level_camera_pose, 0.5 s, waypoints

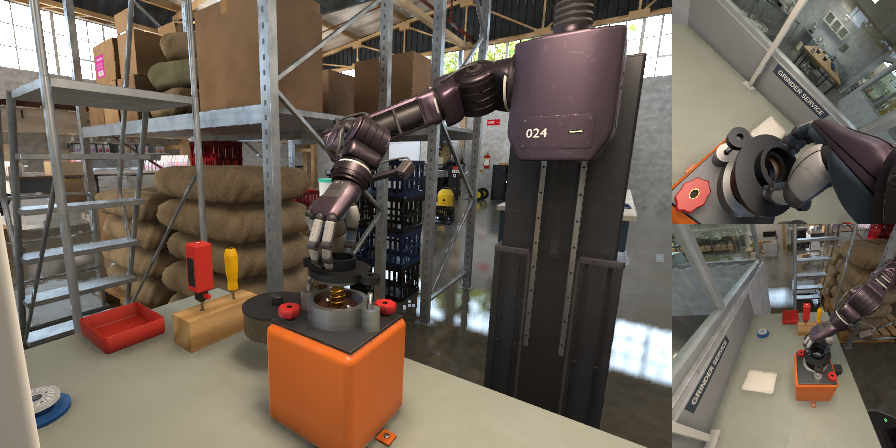R 2 150 526, 1 100 1, -61 1 -79, 42, tips 14 12 105, 21 68 105, 5 66 105, -9 35 47, -18 35 43. Base. Camera 409, 0 18 98, 100 0 0
R500537382501600501439501421042t500500500i500500500m500500500r500500500l500500500 B500500500

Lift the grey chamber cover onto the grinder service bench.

R501537393500600501439501421028t504543483i497475494m500480493r500501499
